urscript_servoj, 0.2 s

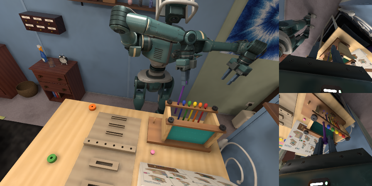R joints 128 16 -101 112 -80 73 -122, 400 20 332, 41 11 -91, -56 82 -15, 17. L joints 101 83 -78 122 112 -100 -41, 334 324 294, 2 -20 -98, 99 11 -1, 39. Torso joints 508. Base. Camera 869 -304 719, -71 15 -69, 12 99 9
servoj([2.2426, 0.2860, -1.7589, 1.9513, -1.3954, 1.2713, -2.1213]) # right
rq_move(216) # right
servoj([1.7579, 1.4566, -1.3564, 2.1209, 1.9545, -1.7493, -0.7189]) # left
rq_move(164) # left
set_torso([0.508])
set_base([0.000, 0.000, 0.0000])

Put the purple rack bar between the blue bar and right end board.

servoj([2.1848, 0.2820, -1.8152, 1.9802, -1.4858, 1.2177, -2.0818]) # right
rq_move(255) # right
servoj([1.7604, 1.4551, -1.3544, 2.1194, 1.9572, -1.7531, -0.7173]) # left
set_torso([0.507])
set_base([0.000, 0.000, 0.0003])
